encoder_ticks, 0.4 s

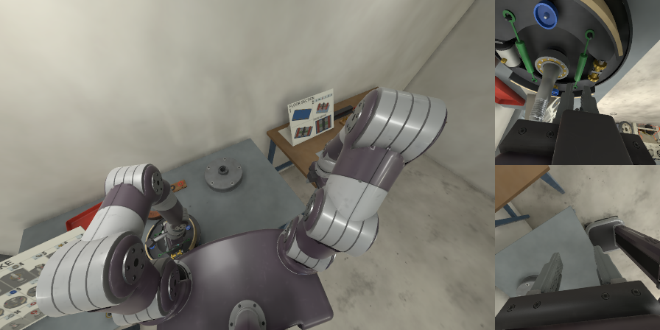R joints 40 2 24 126 0 28 -126, 262 -360 311, 0 0 -100, -100 8 0, 54. L joints -5 9 80 94 -75 28 7, 233 275 127, -13 47 -87, -96 -27 0, 16. Torso joints 907. Base. Camera 13 -19 914, 57 -15 -81, -25 -97 0
2506,2067,2321,3483,2044,2367,620,54,1993,2148,2963,3119,1192,2366,2122,16,907,0,0,2048

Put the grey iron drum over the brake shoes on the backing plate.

2384,2136,2328,3426,2050,2381,849,57,1931,2202,2767,3250,1443,2292,2024,16,907,0,0,2048
